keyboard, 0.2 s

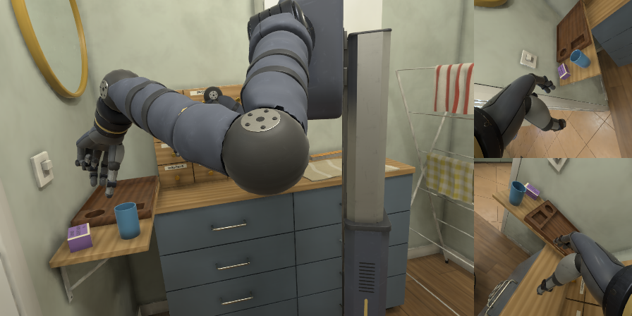R -188 245 1094, 0 100 0, -95 0 -32, 96, tips 15 -12 123, 21 106 124, 4 106 125, -13 107 122, -28 104 102. L -297 187 583, -25 96 -14, 61 4 -79, 72, tips 15 -3 124, 24 -90 125, 6 -90 125, -10 -40 66, -22 -39 60. Base. Camera 419, -2 25 97, 100 9 0

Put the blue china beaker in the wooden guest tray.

L> a9 f8 w47 k1 e4 j1
